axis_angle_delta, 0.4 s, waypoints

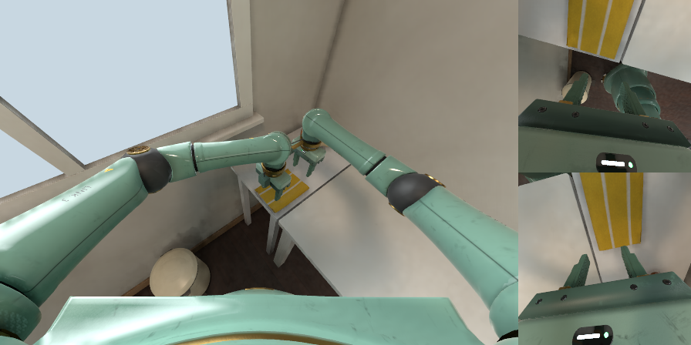R 543 -165 165, -1 0 -100, 77 64 -1, 58. L 442 -41 163, 1 0 -100, -77 -64 -1, 58. Base. Head 0 52. Camera 119 1 681, 62 0 -79, 0 -100 0

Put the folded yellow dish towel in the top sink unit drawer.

right position: 1.5 -3.6 -12.3; rotation: 0.59 -0.77 -0.26 3.3
left position: 1.5 -3.6 -12.2; rotation: 0.00 -0.97 -0.26 4.3
base: 0.0 0.0 0.0
